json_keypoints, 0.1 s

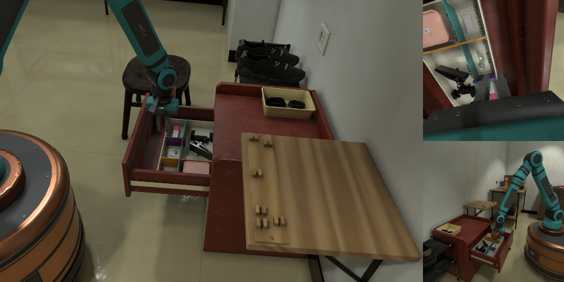R 540 378 424, 0 1 -100, -100 0 0, 17. Base. Camera 691 -646 1209, 3 78 -63, 100 3 8
{"arm": {"points": [539.7, 377.6, 544.4, 558.7, 378.3, 424.5, 521.9, 378.5, 424.3]}, "base": [0.0, 0.0, 0.000]}

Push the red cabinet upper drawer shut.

{"arm": {"points": [518.9, 379.3, 597.0, 540.8, 378.9, 477.6, 504.1, 379.0, 476.5]}}
